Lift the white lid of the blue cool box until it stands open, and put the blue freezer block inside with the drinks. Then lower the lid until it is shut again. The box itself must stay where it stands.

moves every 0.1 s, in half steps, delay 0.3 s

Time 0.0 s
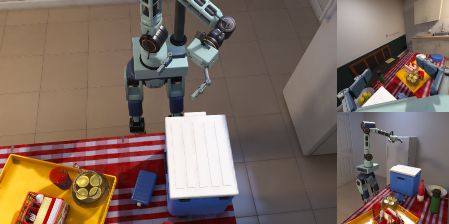C560 R513729407437523426423496564138e489697514

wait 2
R502502501
R504506500498500499500
R510512498497498496500
R514516498497498496500
R516520499497498496500
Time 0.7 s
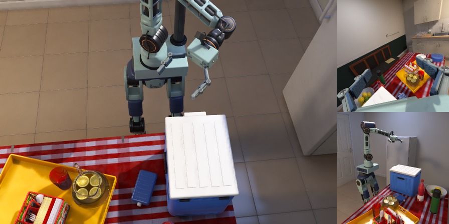C560 R513730407437523426423496564138e489697514

R521526499496498495500
R523532499495498493500
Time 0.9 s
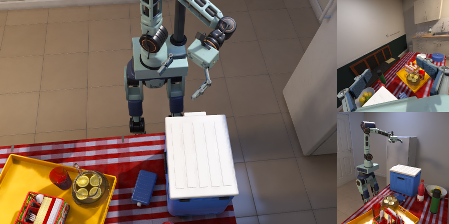C560 R514731407437523425423497564138e490697513

R524538497496498491500
R524544497498498490500
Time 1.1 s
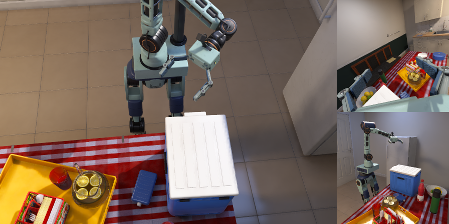C560 R515733407438523425423499563138e491697513

R523552499498498490500
R523560499498496487500
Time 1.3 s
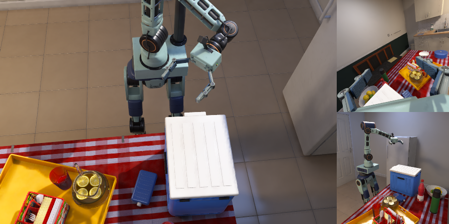C560 R518736407439523424422502563138e493697512

R523566499498496486500
R522570500499498484500e516502482
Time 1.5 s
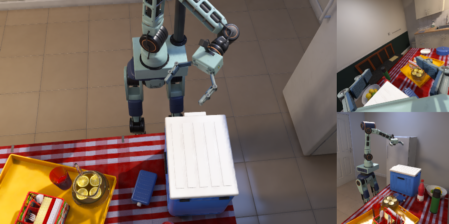C560 R521741407441524423422506562138e495697511

R521576502503500481500e511504474
R519592503503500477500e509504466
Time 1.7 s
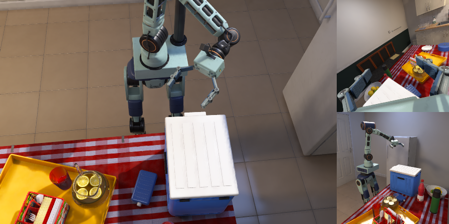C560 R523748407443526422422510561138e497697510

R521610507504500471500e507504461
R521616511506502467500e504506457
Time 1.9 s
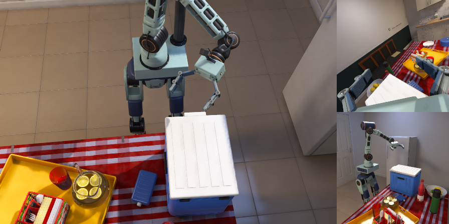C560 R525754407445528422421514560138e499697509

R517600516507504470500e497506462
R513584518507504470500e492504469
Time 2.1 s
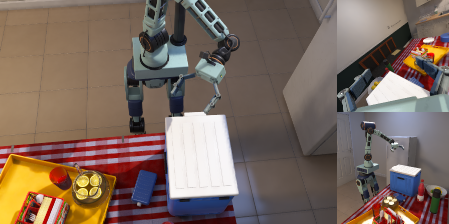C560 R527760407446531422422518561138e500698507

R511578522507506470500e488504471
R509576525510506469500e484504471
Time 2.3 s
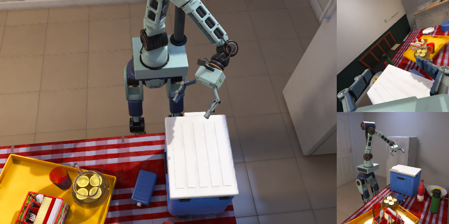C560 R529773408449539423426526562138e501698502

R509566525508508468500e477504475
R508560529508510468500e475506475
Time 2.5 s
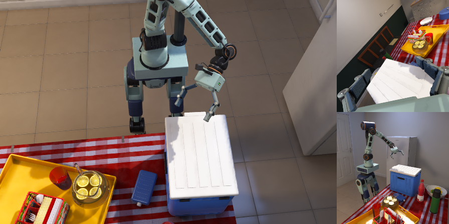C560 R530782410453546425430533564138e500699498

R511554531508510468500e471506478
R511546531508510468500e469504482
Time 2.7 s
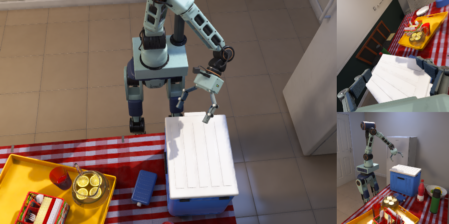C560 R531790413457553427436538566138e499699495

R510540532506512467500e466504482
R509530530505512469500e466506487
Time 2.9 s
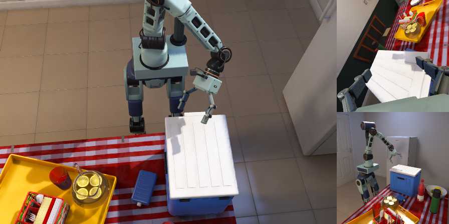C560 R532797416461560430444544570138e496700492

R510524528506512471500e465506489
R509518525505512473500e467504490
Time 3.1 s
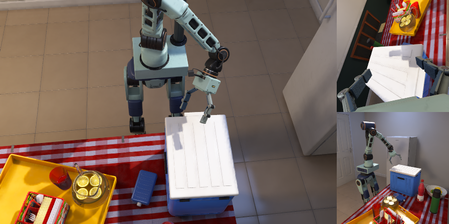C560 R533802420466566433452549573138e493700490

R510514523504512475500e468504492
R509510521503510477500e469506495
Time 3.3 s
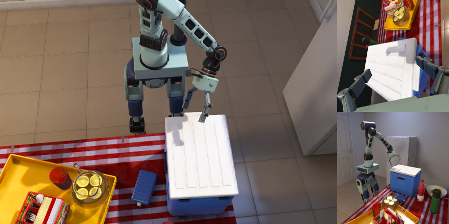C560 R534806423471571436462553576138e489701488

R508506520502510479500e470504498
R507504517501508480500
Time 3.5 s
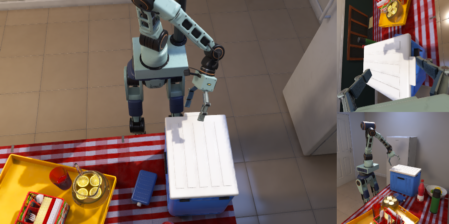C560 R536807426475575439471555578138e486701487

R507502513501508485500
R503500511501506489500
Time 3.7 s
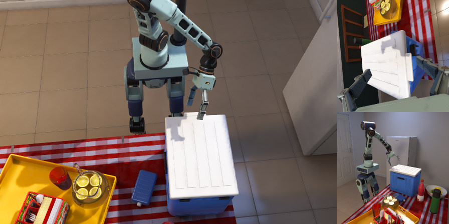C560 R537808428480578440480556580138e482702487

R504500509500504491500
R502500505501504494500
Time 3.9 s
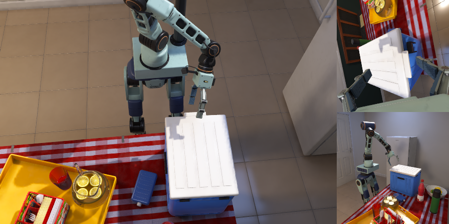C560 R537809430484579441487557581138e479702487

R501500503502502496500
hold
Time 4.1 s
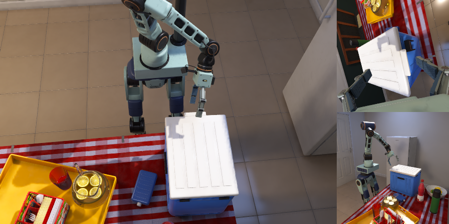C560 R538809432486580442491557581138e477702487

hold
hold
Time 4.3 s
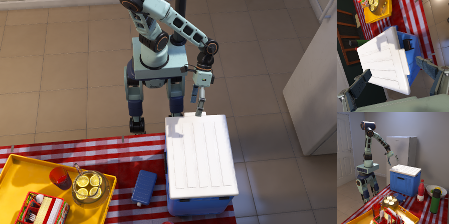C560 R538809432487581442494558582138e476702487

R502502496500500500482
R498518483
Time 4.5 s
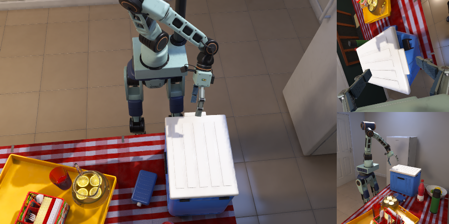C560 R538809432488581443495557582138e476703486

R495536470
R493546465
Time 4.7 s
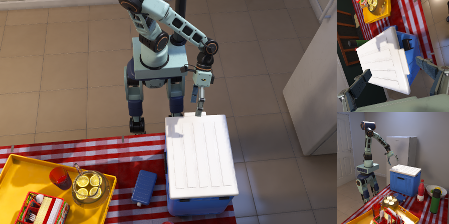C560 R538809432488581443495557582138e476703486

R493546465
R494544468
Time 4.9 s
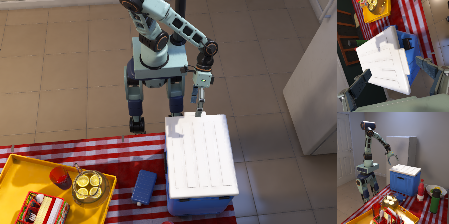C560 R538810431487581443495557582138e477702486

R494536472
R498516483
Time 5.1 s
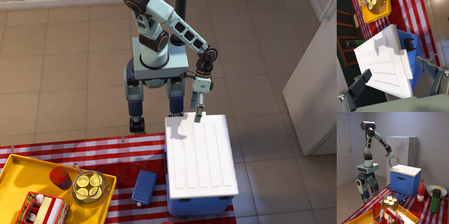C560 R537815427487581443494557582138e481702485

R499496493
R499478497
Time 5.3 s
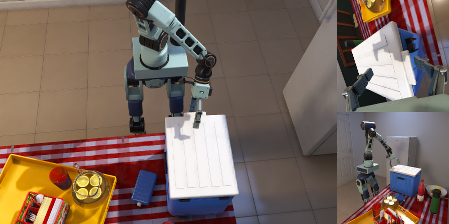C560 R537820423487581443494557582124e483704480

R499466497
R500450496501500498500e483484545
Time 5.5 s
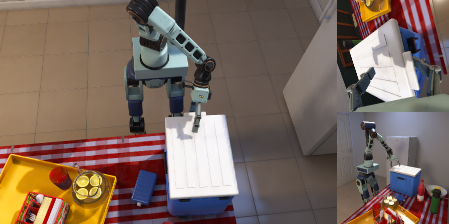C560 R536823421487581443494557582120e483706477

R500434491503498499500e471488546
R501418485e460494538
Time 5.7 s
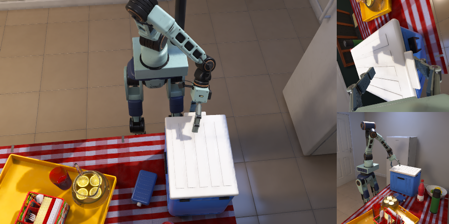C560 R536821421487581443494557582120e482705479

R500402478498498499500e448502522
R501396471495498497500
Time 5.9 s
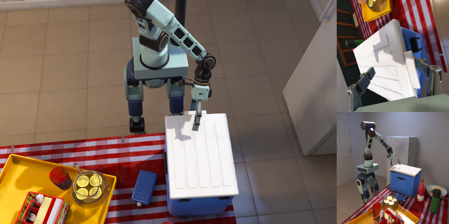C560 R536816421488581443495557582120e481703484

R501394464491498495500
R501396460489494492500
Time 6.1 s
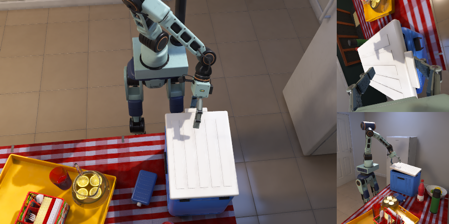C560 R536807420488582444494556583121e476702488

R501396455486492488500
R500396448485490485500
